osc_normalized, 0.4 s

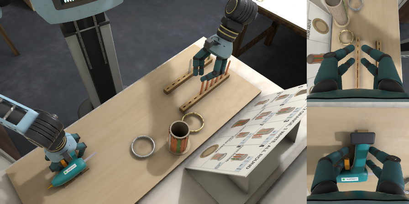R 489 -231 44, -15 0 -99, -26 96 4, 44, tips 19 -28 131, 19 32 132, -19 29 131, -19 -40 131. L 472 256 156, 14 -53 -84, -96 -26 0, 14, tips 19 15 131, 19 -15 131, -19 -15 131, -19 15 131. Base. Camera 893 -107 777, -52 23 -82, 43 90 -3

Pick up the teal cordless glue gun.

[0.000, 0.000, 0.000, 0.000, 0.000, 0.000, 0.39, 0.000, 0.046, 0.000, 0.000, 0.015, 0.000, 0.000, 0.009, 0.001, 0.000, 0.000, 0.000, 0.000, 0.000, 0.000, 0.000, 0.000, 0.000, 0.76, 0.000, 0.000, 0.000, 0.000, 0.000, 0.000, 0.000, 0.000, 0.000, 0.000, 0.000, 0.000, 0.000, 0.000, 0.000]
